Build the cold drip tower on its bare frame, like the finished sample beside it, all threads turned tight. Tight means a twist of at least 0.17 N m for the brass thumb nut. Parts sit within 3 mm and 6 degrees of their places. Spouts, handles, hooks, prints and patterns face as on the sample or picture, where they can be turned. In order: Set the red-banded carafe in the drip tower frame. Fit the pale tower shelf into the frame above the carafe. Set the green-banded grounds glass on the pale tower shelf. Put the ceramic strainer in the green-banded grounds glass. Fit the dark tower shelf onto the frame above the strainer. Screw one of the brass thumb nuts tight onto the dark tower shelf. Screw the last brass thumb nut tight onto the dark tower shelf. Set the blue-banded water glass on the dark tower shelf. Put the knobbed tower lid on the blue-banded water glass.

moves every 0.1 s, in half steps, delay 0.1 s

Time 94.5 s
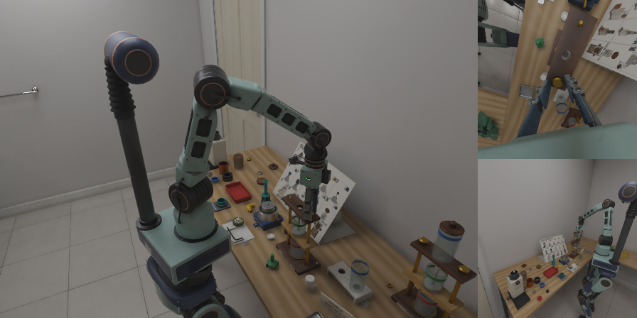C528 R553672475498600500532501595037e481557457

R500502500502422499476
R500500500502454499500
hold
hold
hold
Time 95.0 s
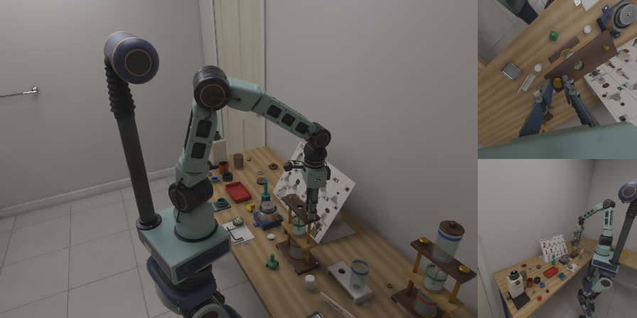C528 R553672475499600500495499600024e481557456

hold
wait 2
R500500500500532500500
R500500500498568501500
R500500500498590501500
R500500500500602500500
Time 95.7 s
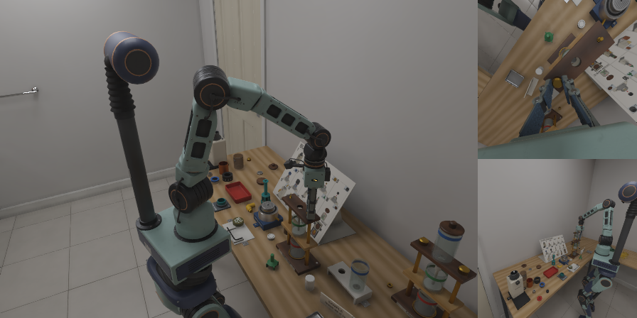C528 R553672475499600500520500598024e481557457

R500500500500608500500
R500500500500610500500e499498506
R500500500500610500500
R500500500500610500500
R500500500500610500500
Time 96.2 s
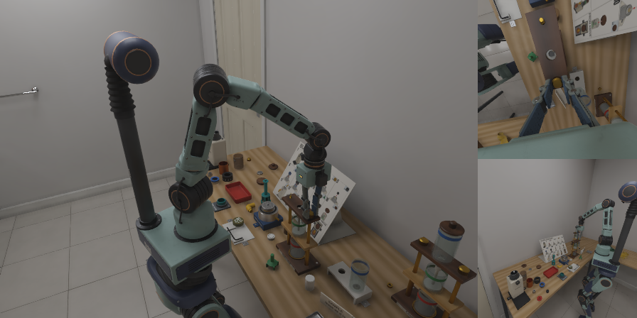C528 R553672475499600501594501535024e481556460

R501500502500608500500
R503500500500610500500
R503500500500610500500
R503500500500610500500
R503500500500610500500
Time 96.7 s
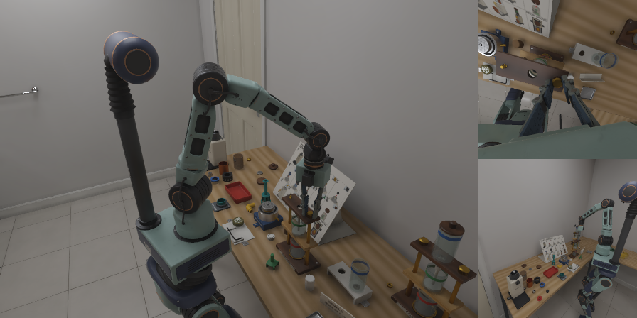C528 R553672475499600500577501437024e480556463

R503500500500610500500
R503500500500610500500
R503500500500608500500
R502500499500608500500
R502500499500610500500
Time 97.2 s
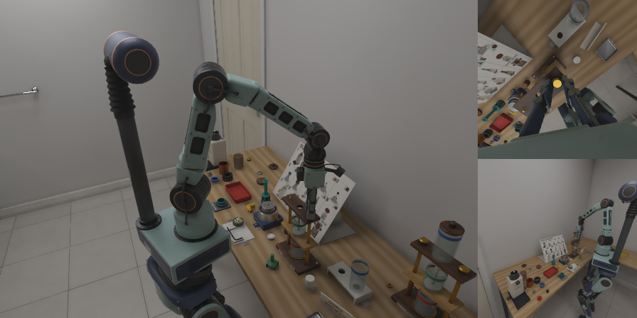C528 R553672475499600500474500404024e480555465

R502500499500608500500e500500497
R502500499500612500500
R502500499500612500500
R502500499500610500500
R502500499500610500500
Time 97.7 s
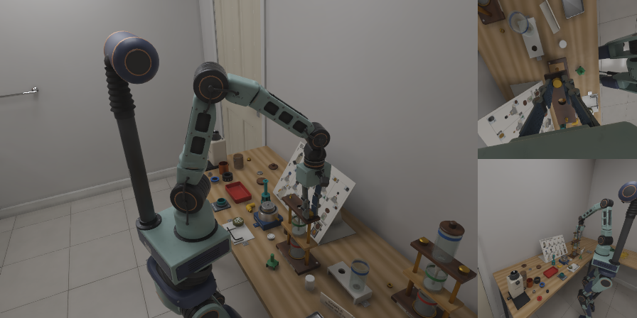C528 R553672475498600500407499464024e480555466

R502500499500610500500
R502500499500610500500
R500500497498610501500
R500500497498606501500
R500500497500598500500
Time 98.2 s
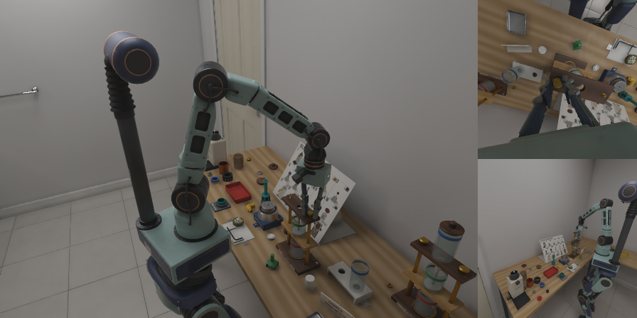C528 R553672475498600500429499570024e480555468

R500500497500578500500
R500500497500544500500
hold
hold
R500500500500500500513
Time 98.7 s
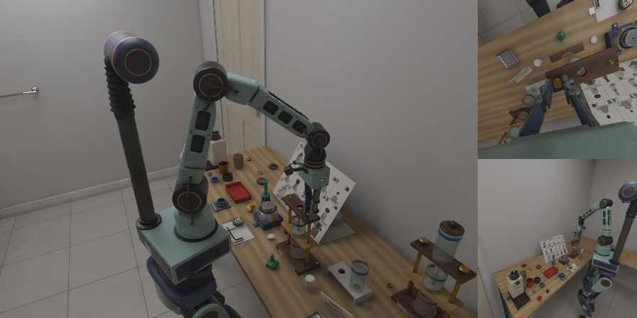C528 R553672475499600500469499595024e480555468

hold
hold
R500500500
R500500500500494500500
R500500500500468500500
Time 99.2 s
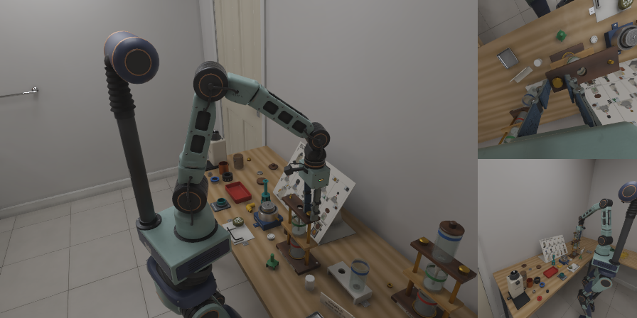C528 R553672475499600500469499595037e480555468

R500500500500438500500
R500500500500414500500
R500500500500400500500
R499500498500396500500
R500500500500394500500e499500488
